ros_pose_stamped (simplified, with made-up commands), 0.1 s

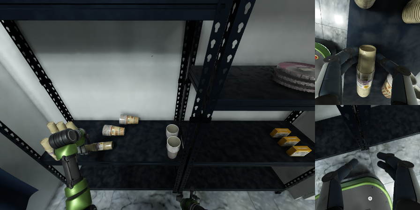R 332 -172 432, 52 -12 -84, -18 -98 3, 44, tips 0 -31 145, 12 30 146, -12 31 146. L 536 428 621, 11 2 -99, 98 15 11, 35, tips 0 25 145, 12 -26 146, -12 -28 147. Base. Head 0 38. Camera 118 1 1277, 79 0 -62, 0 -100 0
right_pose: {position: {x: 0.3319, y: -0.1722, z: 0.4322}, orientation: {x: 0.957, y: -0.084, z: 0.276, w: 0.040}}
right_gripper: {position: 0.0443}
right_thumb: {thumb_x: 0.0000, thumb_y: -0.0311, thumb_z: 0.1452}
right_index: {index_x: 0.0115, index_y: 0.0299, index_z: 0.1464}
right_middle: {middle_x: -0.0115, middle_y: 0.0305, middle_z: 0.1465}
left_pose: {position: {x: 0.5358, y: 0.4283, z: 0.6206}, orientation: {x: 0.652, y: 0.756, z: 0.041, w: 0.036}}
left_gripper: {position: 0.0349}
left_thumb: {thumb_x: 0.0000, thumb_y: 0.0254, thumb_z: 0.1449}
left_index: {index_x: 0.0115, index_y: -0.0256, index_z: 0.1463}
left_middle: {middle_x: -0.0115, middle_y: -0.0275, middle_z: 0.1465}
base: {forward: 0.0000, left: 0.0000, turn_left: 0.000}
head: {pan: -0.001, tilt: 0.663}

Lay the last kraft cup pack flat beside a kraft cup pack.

right_pose: {position: {x: 0.3318, y: -0.1721, z: 0.4322}, orientation: {x: 0.957, y: -0.085, z: 0.276, w: 0.040}}
right_gripper: {position: 0.0444}
right_thumb: {thumb_x: 0.0000, thumb_y: -0.0313, thumb_z: 0.1452}
right_index: {index_x: 0.0115, index_y: 0.0292, index_z: 0.1464}
right_middle: {middle_x: -0.0115, middle_y: 0.0307, middle_z: 0.1464}
left_pose: {position: {x: 0.5359, y: 0.4285, z: 0.6390}, orientation: {x: 0.652, y: 0.756, z: 0.040, w: 0.036}}
left_gripper: {position: 0.0202}
left_thumb: {thumb_x: 0.0000, thumb_y: 0.0114, thumb_z: 0.1409}
left_index: {index_x: 0.0115, index_y: -0.0141, index_z: 0.1433}
left_middle: {middle_x: -0.0115, middle_y: -0.0149, middle_z: 0.1434}
